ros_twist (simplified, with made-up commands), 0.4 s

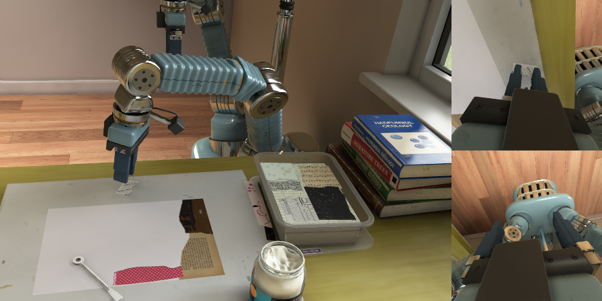R 307 57 881, 0 0 -100, 0 -100 0, 94. L 455 485 781, 13 -6 -99, -42 -91 0, 22. Camera 459 1265 1295, -23 -83 -51, -97 22 8

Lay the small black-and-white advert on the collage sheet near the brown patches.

right_twist: {linear: {x: 0.000, y: 0.000, z: 0.000}, angular: {x: 0.00, y: 0.00, z: 0.00}}
right_gripper: {position: 0.094}
left_twist: {linear: {x: 0.006, y: 0.003, z: -0.020}, angular: {x: 0.00, y: 0.00, z: 0.00}}
left_gripper: {position: 0.022}
